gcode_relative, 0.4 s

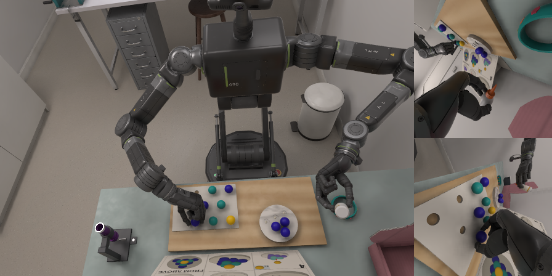R 564 -192 33, 58 9 -81, -16 99 0, 16, tips 15 25 125, 15 68 126, 7 43 74, -10 40 66, -22 39 60. L 568 231 163, 99 3 10, -7 90 42, 27, tips 15 -24 124, 23 -66 126, 7 -66 125, -10 -42 59, -21 -41 54. Base. Camera 845 -33 930, -56 -12 -82, -2 99 -13

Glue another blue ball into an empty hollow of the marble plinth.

T1 G91 G1 X0.4 Y-0.3 Z-1.1 A0.0 B0.0 C0.0 S0.0
T1 M100 (thumb) 1.0 6.2 -1.6
T1 M100 (index) 1.7 -7.4 -2.5
T1 M100 (middle) 0.0 0.0 -2.1
T1 M100 (ring) 0.0 0.0 -3.2
T1 M100 (little) 0.8 1.0 -2.0
T2 G91 G1 X0.3 Y0.1 Z-0.2 A0.0 B0.0 C0.0 S12.2
